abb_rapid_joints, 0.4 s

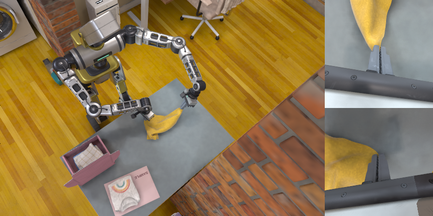R joints 71 -2 -84 69 68 -88 -32, 457 72 13, 4 1 -100, -98 -21 -4, 2. L joints 89 48 -99 61 120 -76 75, 546 293 91, 0 -44 -90, -92 35 -17, 2. Torso joints 435. Base. Camera 964 -306 1546, -30 30 -90, 57 81 8
T_ROB_R: MoveAbsJ [70.8,-1.7,-83.8,68.9,67.7,-88.0,-32.3], vmax, fine, tool0;
T_ROB_R: g_MoveTo 1.5;
T_ROB_L: MoveAbsJ [88.9,47.7,-98.8,61.2,120.0,-76.4,74.9], vmax, fine, tool0;
T_ROB_L: g_MoveTo 1.7;
Set_torso [434.9];
Set_base [0.0,0.0,0.0];

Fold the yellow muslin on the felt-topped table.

T_ROB_R: MoveAbsJ [70.9,-0.2,-82.3,71.2,68.4,-88.4,-30.5], vmax, fine, tool0;
T_ROB_R: g_MoveTo 0.0;
T_ROB_L: MoveAbsJ [89.6,47.8,-98.7,61.2,120.1,-77.5,75.9], vmax, fine, tool0;
T_ROB_L: g_MoveTo 0.0;
